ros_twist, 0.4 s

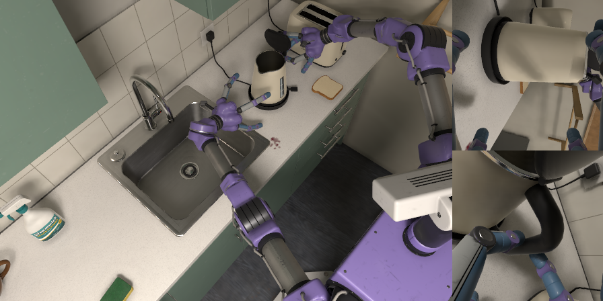R 788 -546 142, 68 40 -61, 56 -82 8, 16, tips 0 -19 179, 133 0 168, 0 17 179, -133 0 168. L 744 -257 127, 4 -96 -28, 72 -17 68, 195, tips 0 110 179, 110 0 179, 0 -110 179, -110 0 179. Camera 116 409 1262, 40 -33 -85, -72 -69 -7

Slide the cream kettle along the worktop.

right_twist: {linear: {x: -0.005, y: 0.018, z: -0.001}, angular: {x: 0.00, y: 0.00, z: 0.00}}
right_gripper: {position: 0.002}
right_thumb: {thumb_x: 0.000, thumb_y: 0.000, thumb_z: 0.000}
right_index: {index_x: -0.015, index_y: 0.000, index_z: 0.009}
right_middle: {middle_x: 0.000, middle_y: 0.000, middle_z: 0.000}
right_ring: {ring_x: 0.008, ring_y: 0.000, ring_z: 0.005}
left_twist: {linear: {x: 0.000, y: -0.001, z: 0.000}, angular: {x: 0.00, y: 0.00, z: 0.00}}
left_gripper: {position: 0.195}
left_thumb: {thumb_x: 0.000, thumb_y: 0.000, thumb_z: 0.000}
left_index: {index_x: 0.000, index_y: 0.000, index_z: 0.000}
left_middle: {middle_x: 0.000, middle_y: 0.000, middle_z: 0.000}
left_ring: {ring_x: 0.000, ring_y: 0.000, ring_z: 0.000}
